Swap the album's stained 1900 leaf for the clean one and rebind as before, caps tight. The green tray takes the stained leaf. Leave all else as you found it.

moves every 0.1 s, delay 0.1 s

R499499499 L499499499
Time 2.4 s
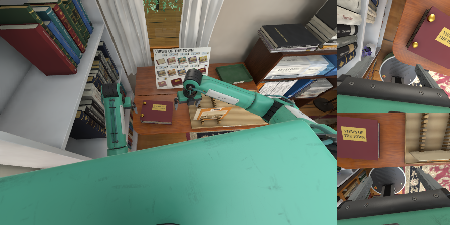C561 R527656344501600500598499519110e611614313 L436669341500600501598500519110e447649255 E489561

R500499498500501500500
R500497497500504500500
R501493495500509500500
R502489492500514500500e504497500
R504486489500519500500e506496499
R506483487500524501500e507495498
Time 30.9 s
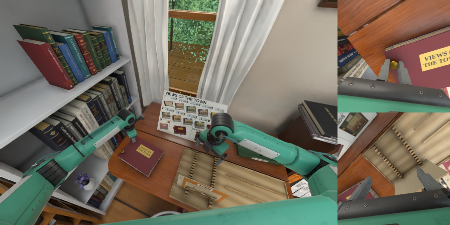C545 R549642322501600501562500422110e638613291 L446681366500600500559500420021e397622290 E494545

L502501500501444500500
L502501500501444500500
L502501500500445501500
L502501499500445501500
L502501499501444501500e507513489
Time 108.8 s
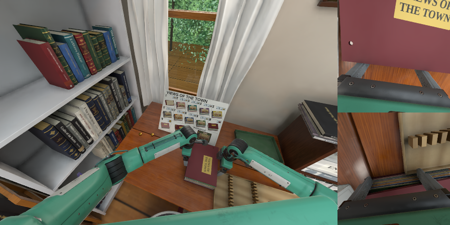C545 R577689329487599504470500405110e647620256 L534688342512599496469500405110e451630299 E494545

R470501509500490501500e472527522 L477500490500489498500
R460500512501488502500 L468501490500487499500
R458500512501488502500 L467501491500487499500
R459500512501488502500 L469501490500487499500
R459500511501488502500 L470501489500486499500
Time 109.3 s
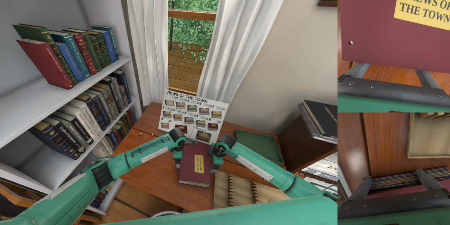C545 R564689334488599501489500401110e639627264 L518687339513599498488500401110e437634295 E494545

R458500511500487502500 L470501490500486499500
R457500512500487502500 L470501491500486499500
R457500512500487502500 L471500491500486499500
R456499511500487503500e457517530 L471500492501486499500
R456499511500487503500 L472500492501486499500
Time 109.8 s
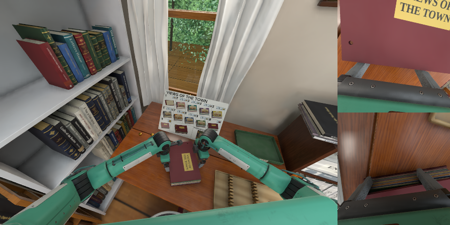C545 R545689340488599498514500401110e626633278 L500688334513599501513499401110e420638286 E494545

R455499511500487502500 L472500493501486499500
R455499511500487502500 L473500493500486499500
R454499511500486503500 L473500494501485499500
R453499510500486503500 L474500494501485499500
R453499510500486502500e447503529 L474500495501485499500
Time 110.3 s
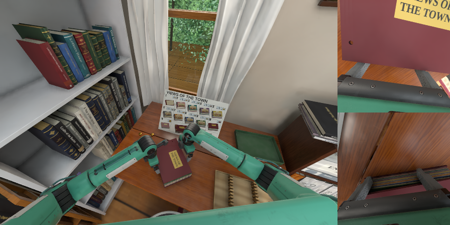C545 R525689348488599495539500408110e609636291 L482687331512599505538500408110e406639275 E494545

R453499510500486502500e445501528 L474500496501485499500
R452499509500486502500e444498527 L474500497501485499500
R451499509499485502500e443495527 L475500498501484500500
R452499509499485502500e442492525 L476500498501484500500
R451499508499485502500e440490523 L476500499501484500500
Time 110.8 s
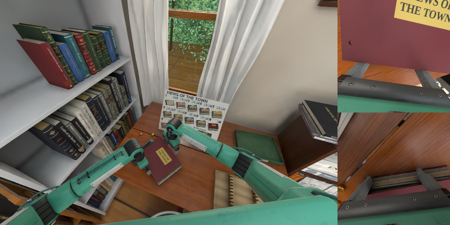C545 R504689356491599492562500421110e589635304 L467687328510599507561499421110e396639265 E494545

R450499508500485502500 L475500500502484499500
R450499507500485502500 L476500501502484499500
R450499507499484502500 L476500502501483500500e478490482
R450499506499484502500 L477500503501483500500
R453499504500485502500 L479500504502484500500
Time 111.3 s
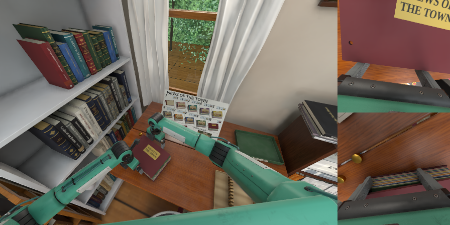C545 R480689363493599489581499442110e566628314 L453688326508599509581499442110e388637256 E494545

R469499500500491502500 L487500505502490500500
R486499495 L497499505
R496501493499499502500
hold
hold
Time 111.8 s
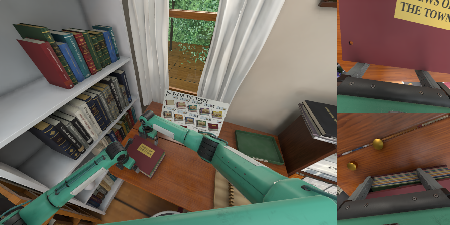C545 R471688366494599489587499451110e553623317 L448688326507599510587499450110e385636253 E494545

R499501498 L502499503
R502498502 L501499502
R503487504 L500500500
R505475504e486489505 L500500499
R505468502e488489506 L499500497
R507468499500500501495 L499500496
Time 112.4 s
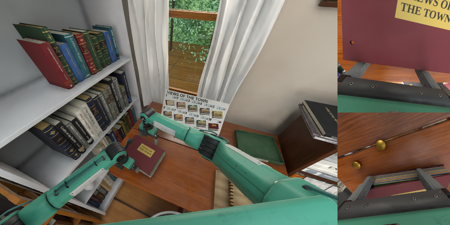C545 R472683367493599488587500451110e554621318 L448687326507599512587499451110e385636252 E494545

R516475493500499500500 L500501495
R528484484501499500493 L500500496
R539495476501498500500 L500497496
R547501471501498499494e532513489 L501494497
R549504470501498499500e533513487 L501493498
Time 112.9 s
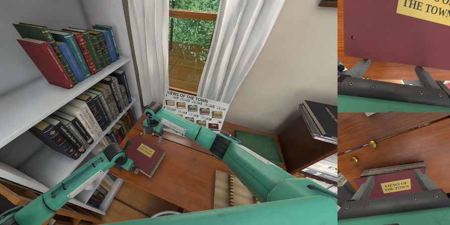C545 R482671362493599490588501453099e570623318 L447687324507599512587500451110e384635251 E494545

R549505469501497499493e534511486 L501492499
R550505469501497499500e535508486 L500491498
R549505469501497499493e534505485 L501490498
R550505469501498499500e534503483 L501490499
R550505469502498499493e533501482 L501491499
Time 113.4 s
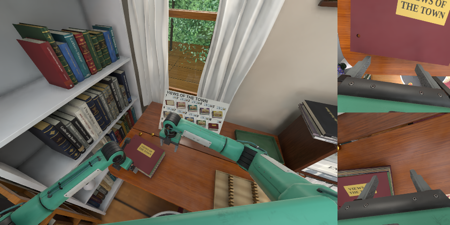C545 R507672345495600493591501458079e597629308 L446682324507599512587500451110e382634251 E494545

R550505469502497499500 L501491499
R549505469501497499494 L501491498499500501500
R549505470501498499500 L501490499
R549505470501498499493 L502490499
R549505469501497499500 L502489498499500501500
